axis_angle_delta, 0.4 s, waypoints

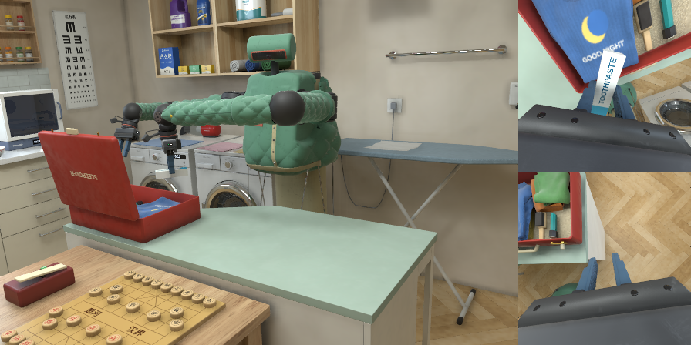R 546 -543 999, 49 9 -86, 18 -98 0, 27. L 654 -110 992, 0 0 -100, -62 -79 0, 31. Base. Camera 1809 1148 1375, -78 -57 -24, -58 81 -5

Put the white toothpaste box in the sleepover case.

right position: 0.0 0.0 0.0
left position: 3.0 -15.4 0.4; rotation: -0.01 -0.01 1.00 25.6; gripper: 2.6
base: 0.0 0.0 0.0
